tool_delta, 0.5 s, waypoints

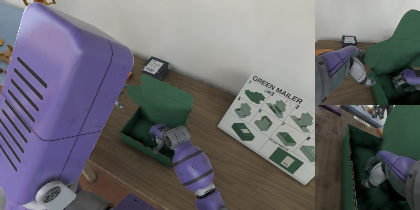R 45 771 419, 0 100 0, -45 0 89, 31, tips 15 23 124, 24 67 125, 6 69 125, -10 40 61. L -98 655 559, 62 71 -34, -48 0 -88, 61, tips 15 -9 124, 24 -85 125, 6 -84 125, -10 -40 66. Base. Camera 788, 5 77 64, 100 -6 0

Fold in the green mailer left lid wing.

R500499511500500500502t500501500i500504501m500502500r500500501 L541537536527468505499t500499500i499502500m500500500r500500500 B500500500
